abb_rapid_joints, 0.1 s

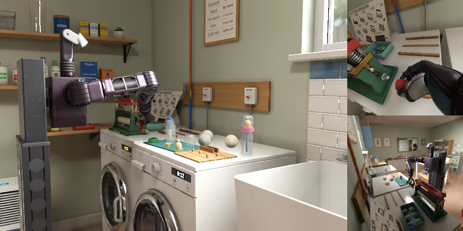R joints 101 7 -115 88 75 -24 119, 510 202 946, -27 75 -61, 94 6 -34, 18, tips 12 24 104, 21 54 105, 4 54 105, -9 35 47, -18 36 43. Torso joints 616. Base. Camera -276 -1521 1157, 50 86 -9, 86 -50 0
MoveAbsJ [101.2,6.6,-115.2,87.9,75.2,-24.2,118.9], vmax, fine, tool0;
g_MoveTo 17.8;
Set_thumb [12.4,23.7,104.0];
Set_index [20.7,54.3,105.1];
Set_middle [4.4,54.0,105.1];
Set_ring [-8.8,35.3,47.1];
Set_little [-18.2,35.5,42.7];
Set_torso [616.4];
Set_base [0.0,0.0,0.0];

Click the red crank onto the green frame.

MoveAbsJ [95.5,3.3,-112.5,82.8,64.6,-24.8,128.9], vmax, fine, tool0;
g_MoveTo 3.1;
Set_thumb [16.5,52.7,91.0];
Set_index [17.9,38.4,99.1];
Set_middle [4.2,39.8,98.5];
Set_ring [-9.0,35.5,46.9];
Set_little [-17.9,35.5,42.6];
Set_base [-0.1,0.0,0.0];
